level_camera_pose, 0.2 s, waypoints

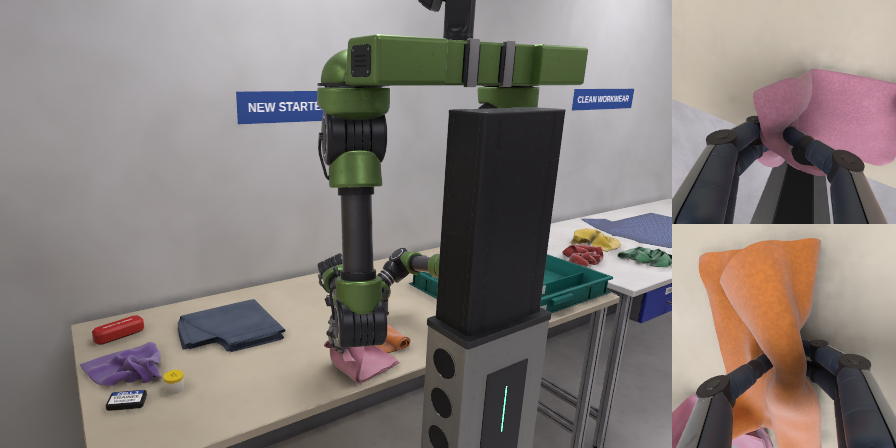R 120 790 1520, -24 96 -15, 82 29 50, 14, tips 0 -15 144, 12 16 145, -12 15 145. L 20 725 1243, -13 97 -21, 74 23 63, 1, tips 0 8 142, 12 -11 146, -12 -11 145. Base. Camera 815, 0 28 96, 100 0 0
R530698630476596485582529550014t500500500i500500500m500500500 L505681561487597479574523563001t500500500i500500500m500500500 B500500500

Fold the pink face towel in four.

R530698630476596485582529550000t500508497i500493498m500495499 L505681561487597479574523564000t500488494i500514494m500512495
